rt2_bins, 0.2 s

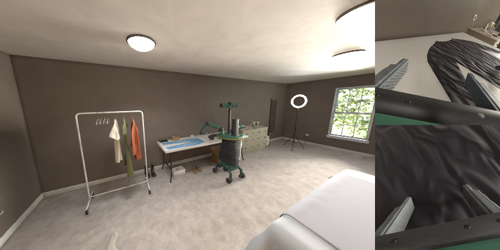R 471 -408 21, 64 -25 -73, -37 -93 0, 95. L 594 254 173, 55 -80 -25, -81 -58 7, 110. Base. Camera -2004 2010 916, 89 -43 -17, -44 -90 -2

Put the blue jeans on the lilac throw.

0 128 128 123 128 128 128 35 141 146 120 133 138 154 0 128 128 128
